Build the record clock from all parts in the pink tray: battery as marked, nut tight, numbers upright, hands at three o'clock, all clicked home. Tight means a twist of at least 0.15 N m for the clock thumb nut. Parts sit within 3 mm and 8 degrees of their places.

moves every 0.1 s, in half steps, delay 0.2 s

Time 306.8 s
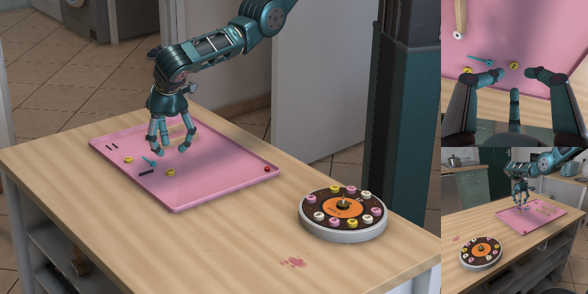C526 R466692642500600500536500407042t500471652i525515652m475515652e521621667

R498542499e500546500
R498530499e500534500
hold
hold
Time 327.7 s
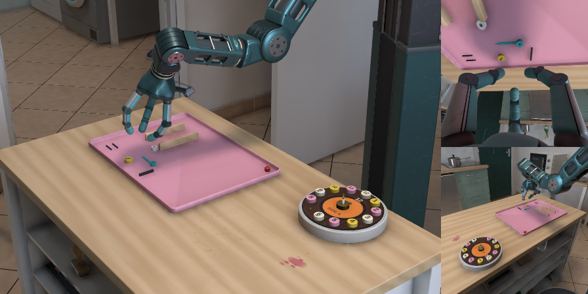C526 R447687655468594486516490402042t500471652i525515653m475514652e524639679

R468524514528412486500
R477532511523410485500
R481534509521410485500
R489544505515426483500
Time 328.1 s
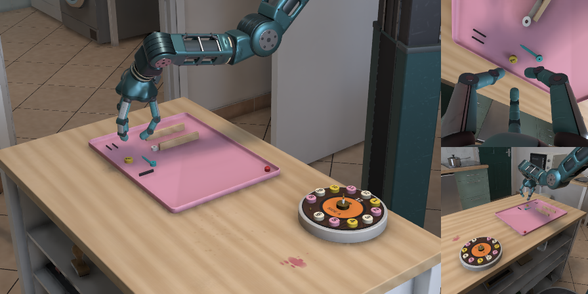C526 R441690658483598493564505423042t500471652i525515653m475514652e520636680

R493554502510448483500
R497542500505472486500
R498520499
R500504500500498500500
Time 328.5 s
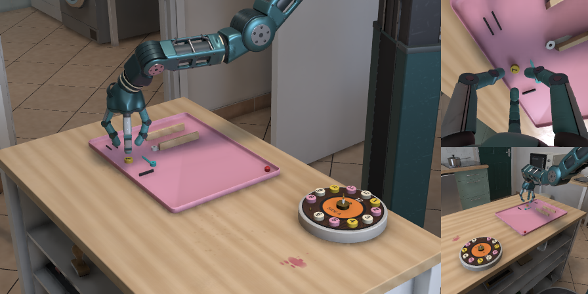C526 R438699659498600499594502466042t500471652i525515653m475514652e515633682

hold
hold
R500510500t500501500i499499500
R500520500t500505500i496497500m504498500
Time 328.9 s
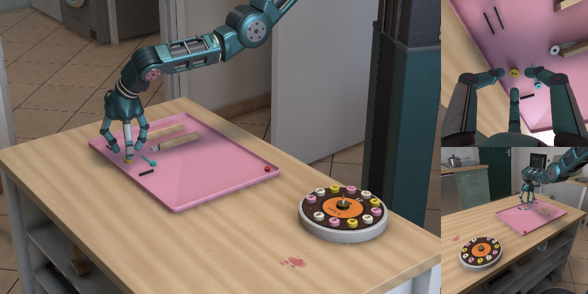C526 R438702659500600500596500471042t500471652i525515653m475514652e514631681

R500524500
R500520500t500505500i495497500
R500516500t500505500i495497500m504498500
R500516500t500505500i495497500m504498500
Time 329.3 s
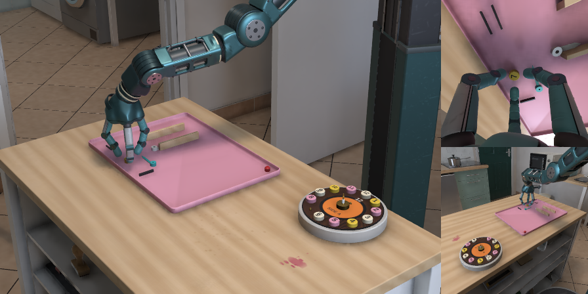C526 R438705660500600500596500471035t500475652i523513653m478513652e513630681

R502514501t500505500i495497500m504498500
R503514500t500505500i496498500m504498500
R503516500t500505500i496498500m504498500
Rt500500501i499499500m504498500
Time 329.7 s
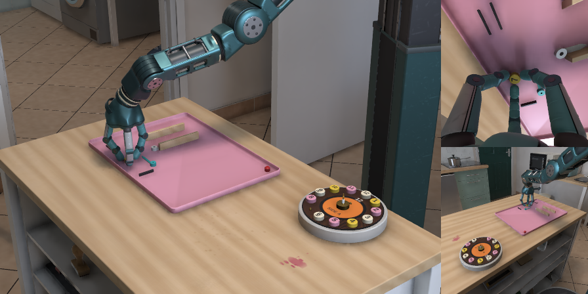C526 R438707660500600500596500471022t500482652i516510652m482510652e512628680

Rt500501500m501500500
Rt500503498i496498498m503498498
hold
hold
hold
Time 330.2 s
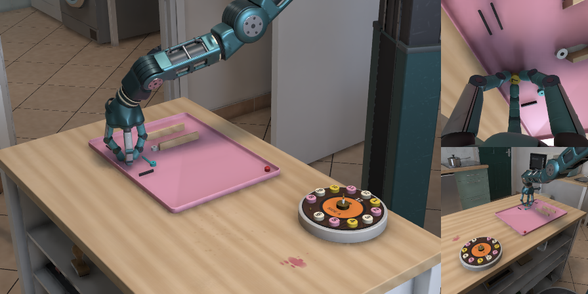C526 R438707659499600500596501471019t500484652i516509652m484509652e511628680

hold
R504504501
R504490501
R503460500
R506430495
R533416479500498500500
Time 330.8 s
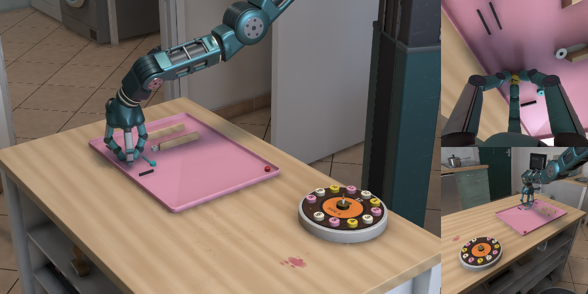C526 R438706659500600500596500471019t500484652i516509652m484509652e514631681

R564422460500494500500
R592450439500492500500
R608480428501494498500
R614500423501500498500
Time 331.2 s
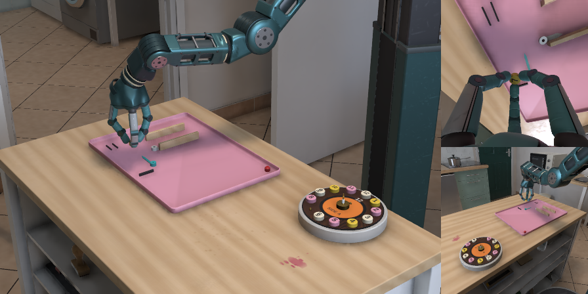C526 R444692656499600500596501473019t500484652i516509652m484509652e520637681

R615502421500510497500
R617502422500520497500
R616500424498530499500
R613500424492540504500
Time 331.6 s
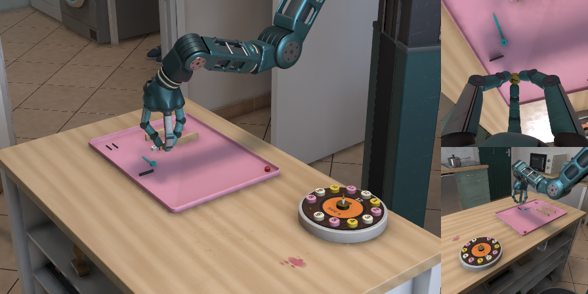C526 R470689638500600500596500471019t500484652i516509652m484509652e537645675

R612498426483550510500
R606492434465558517500
R598488441447562521500
R590490449435564514500
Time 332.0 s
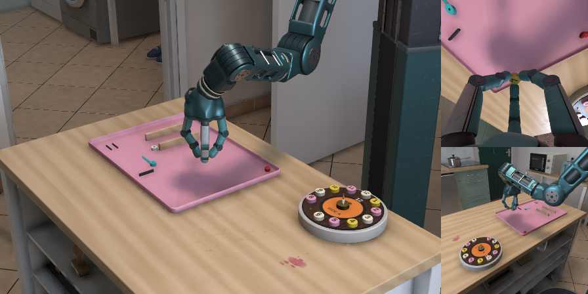C526 R490689625495600495585501448019t500484652i516509652m484509652e545646671

R582490453430564503500
R573492454430564491500
R570494455429562478500
R566496457434560464500
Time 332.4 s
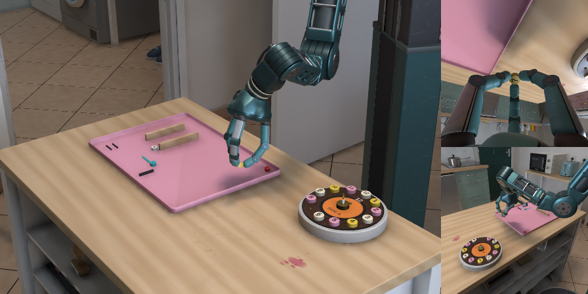C526 R508686613475589461555480419019t500484652i516509652m484509652e558652678

R562496459441558452500
R560498459451558442500
R557498460461556434500
R554500460473556428500
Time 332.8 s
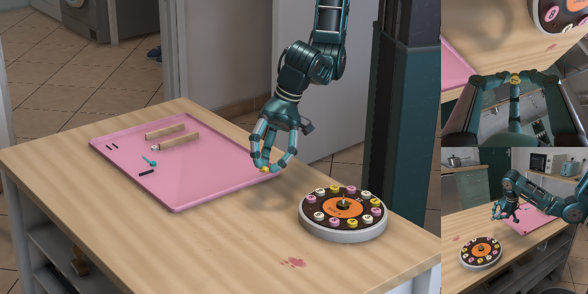C526 R522685603470571437510436423019t500484652i516509652m484509652e563655684

R550502460486558425500i496497498m503499499
R546502462500560426500
R542504464513560428500
R536512467526562435500
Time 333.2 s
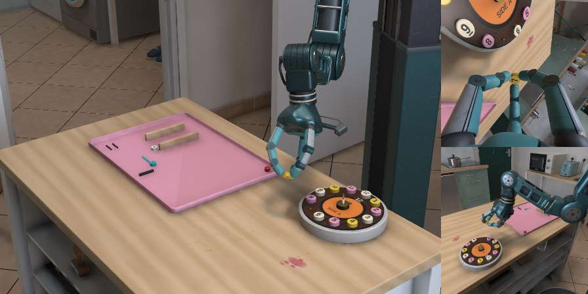C526 R534685595476571434450433446019t500484652i515509652m484509652e561654682

R530522470538564441500
R522534477547560453500
R512540484553550465500
R504540491549530477500
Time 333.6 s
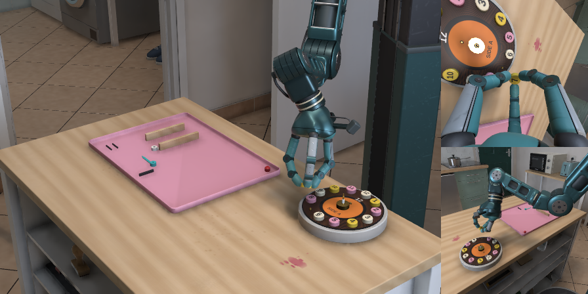C526 R543689589489591460406478475019t500484652i515509652m484509652e555646665

R499532494542512486500
R498528499534502490500
R500516500521500495500
hold
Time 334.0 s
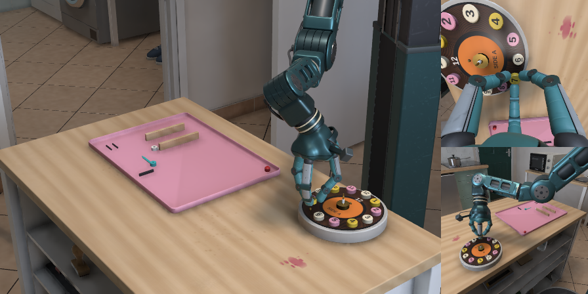C526 R544696588498600491401497489019t500484652i515509652m484509652e551636653

R500502503
hold
hold
hold
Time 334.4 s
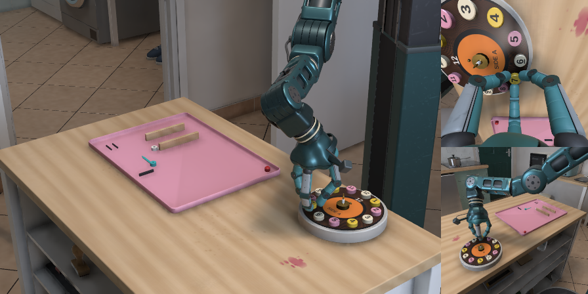C526 R544698588500600500401500489019t500484652i515509652m484509652e549630647

R497504500
R497506500500502500500
R497510500
R499510502
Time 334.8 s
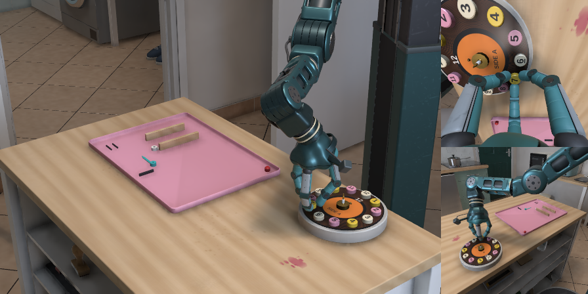C526 R544699588500600500401500489019t500484652i515509652m484509652e549630647

R499508502
R500504500
hold
hold
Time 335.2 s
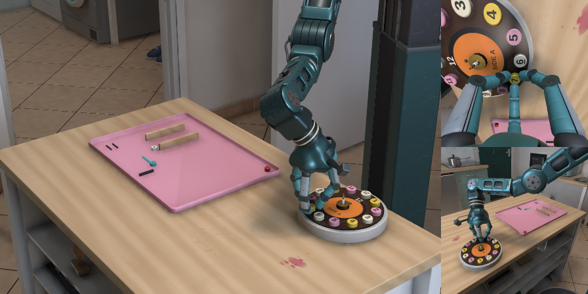C526 R544700588500600500400500490019t500484652i515509652m484509652e549629647

Rt500501500i498498499m501500500
R500500500t500499500i499500500
R500498500i501501500m499500500
R500496500t500498500i502501500m498501500
R500486500t500498500i502501500m498501500
R500478500t500497500i503501500m497502500
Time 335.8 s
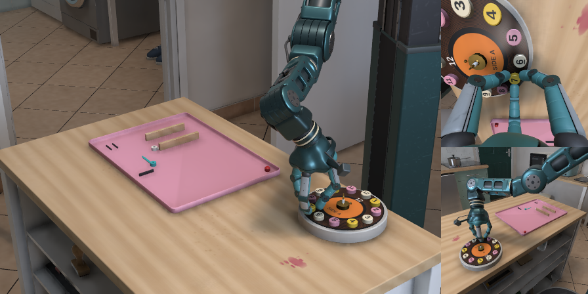C526 R544700588500600500400500490021t500482652i517510652m483510652e549630647

R500476503t500495500i503502500m497502500
R500476503i503502500
R500474500
R500472500
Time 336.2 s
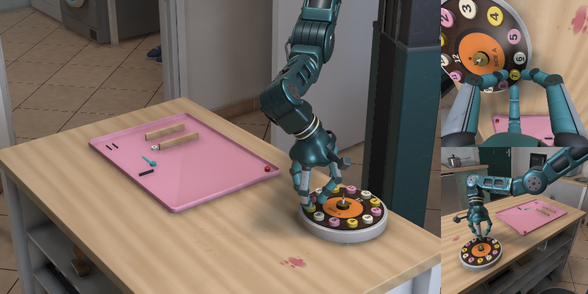C526 R544696588500600500400500490029t500477652i520511652m480512652e549631648

R500480500t500499500
R500492500
hold
hold
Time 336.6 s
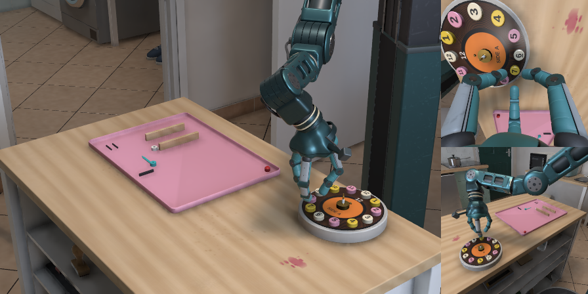C526 R544692588500600500400500490031t500476652i521512652m480512652e549631649

R508484503500514500500
R518466509500528500500
R543456519500544500500
R563452529500550500500
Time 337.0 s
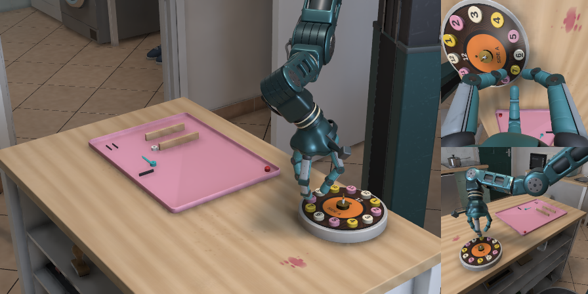C526 R545689589500600500400500499032t500475652i521512652m480512652e550634651

R570454534500534500500
R560458529
R537474517
hold
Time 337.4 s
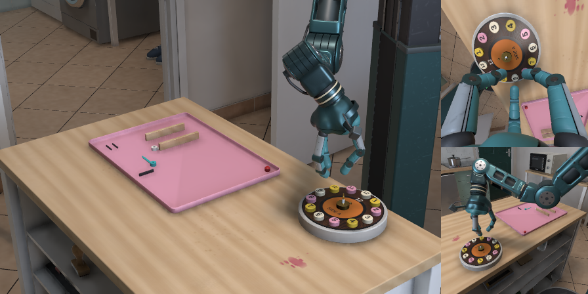C526 R557680594499600499403500523032t500475652i521512652m480512652e556641658

R501500498
R498500499501500498500
hold
Rt500501500i499499500m501499500
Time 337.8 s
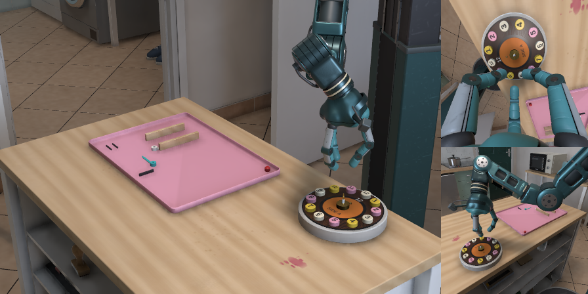C526 R560678595500600500403500522032t500475652i521512652m480512652e558643659

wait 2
Rt500501500i499499500m501499500
Rt500501500
Rt500501500i499499500m501499500
Rt500501500
Rt500501500i499499500m501499500
Rt500501500
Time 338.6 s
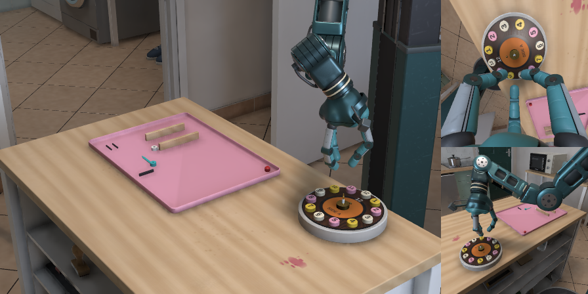C526 R560678595500600500403500523026t500478652i518510652m482510652e558643659

Rt500501500i499499500m501499500
Rt500501500
Rt500501500i499499500m501499500
Rt500501500
R501506506500502500500t500502500
R500534537500518500500t500504500i497498500m503498500
R497566568500534500500m503498501
R499586569500538500500t500504500i497498500
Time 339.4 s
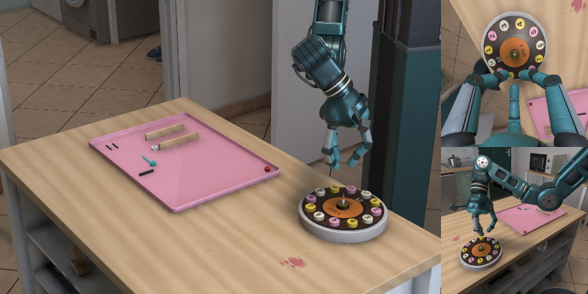C526 R560680598500600500404500527021t500481652i516509652m484509652e559645663

R500586544500532500500t500504500i497498500m504498500
R499572522500520500500t500504501i497498501m505497500
R500556510t500504500i497498500
R502542507t500505500i496498500m505497500
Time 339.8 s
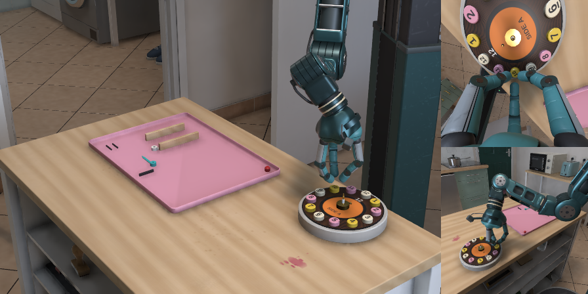C526 R560695608500600500412500547013t500486652i513508652m487507653e562652676

R502536511t500505500i496498500m501500500
R503534510t500505500i501500501
R502528507t500506499
R502516501t500507499
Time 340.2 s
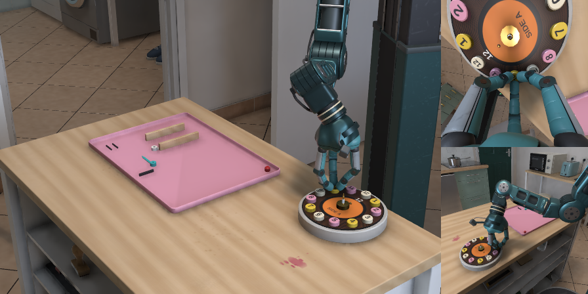C526 R559699608500600497412501548009t500489653i512507652m489506653e563653680

R500500497t500507496i493496496m509495495
R498488499t500507496i492495496
R504480498502498501500t500506496i491495496m510494495
R535480493500490500500t500507496i490494495m511494494
